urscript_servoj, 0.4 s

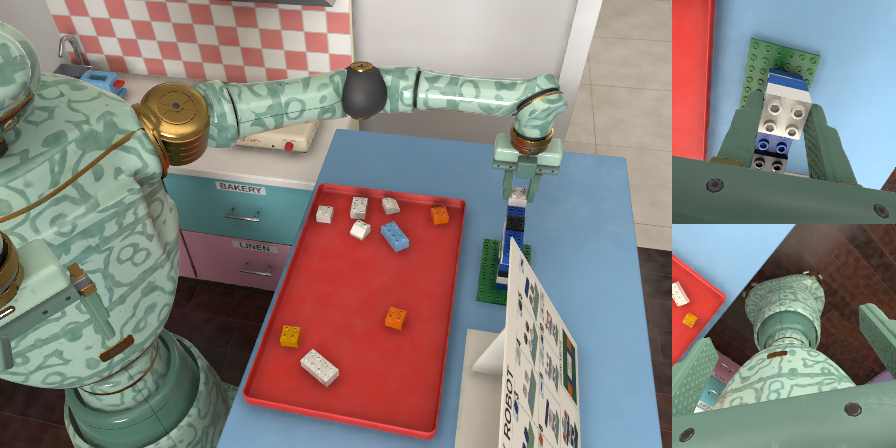R joints 143 23 -94 93 -94 126 -152, 404 -78 473, 0 0 -100, 0 -100 0, 110. L joints 72 74 -54 44 -137 110 57, 412 715 160, 0 1 -100, 82 57 1, 32. Torso joints 286. Base. Camera 828 -48 964, -54 42 -73, 66 75 -6
servoj([2.4894, 0.4035, -1.6321, 1.6183, -1.6417, 2.2028, -2.6563]) # right
rq_move(0) # right
servoj([1.2568, 1.2900, -0.9509, 0.7657, -2.3995, 1.9236, 0.9908]) # left
rq_move(180) # left
set_torso([0.286])
set_base([0.000, 0.000, 0.0000])

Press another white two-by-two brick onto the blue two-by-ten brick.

servoj([1.2701, 1.2938, -0.9559, 0.7735, -2.4094, 1.9399, 0.9875]) # left
rq_move(152) # left
